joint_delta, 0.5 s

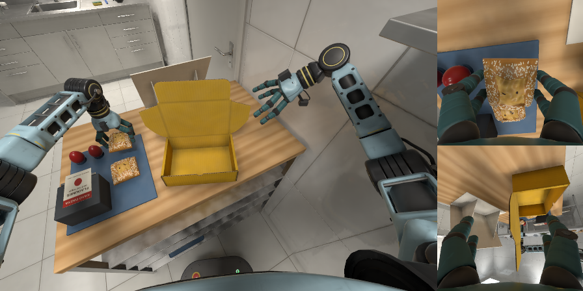R joints 51 41 -28 81 95 -89 -143, 567 -193 1122, 14 73 -67, -98 21 2, 112, tips 19 -66 131, 19 66 131, -19 66 131, -19 -66 131. L joints 69 38 -64 55 -111 90 -64, 597 335 972, 0 0 -100, 21 -98 0, 79, tips 19 48 132, 19 -47 132, -19 -47 132, -19 47 132. Torso joints 788. Base. Head -6 52. Camera 130 -8 1481, 61 -7 -79, -11 -99 0

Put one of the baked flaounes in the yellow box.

R499501500501500500501500t500500501i500500501m500500500r500500501 L511595526752548605622484t500497500i500507500m500507501r500493501 B500500500
